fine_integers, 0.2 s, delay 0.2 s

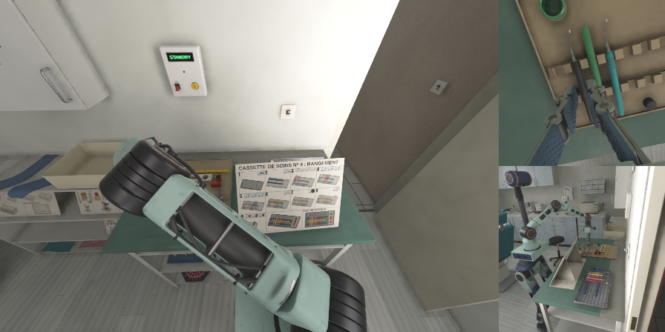R 451 446 66, 0 -1 -100, -1 -100 1, 16. Base. Camera 2 132 682, 72 -3 -69, -4 -100 0
45134,44584,6563,31348,-110,-52,1620,0,0,0

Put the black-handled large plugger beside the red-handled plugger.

45041,44665,5592,31371,-106,-61,1621,-2,12,0
